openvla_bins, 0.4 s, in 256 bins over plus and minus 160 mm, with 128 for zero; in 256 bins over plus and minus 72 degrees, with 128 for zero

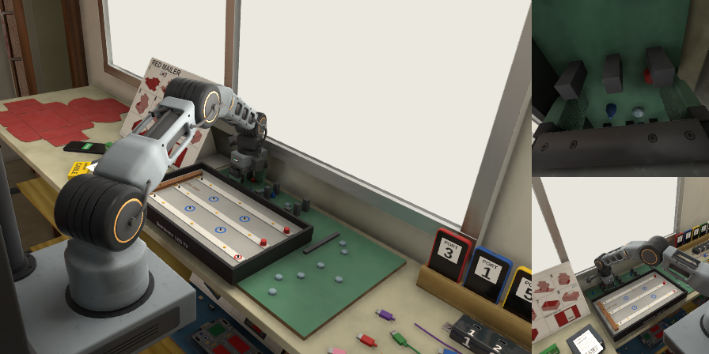R -54 15 1402, -6 88 47, 72 -28 63, 88. Base. Camera 698, 6 -88 -47

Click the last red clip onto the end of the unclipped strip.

128 129 128 128 128 128 129 128 128 128
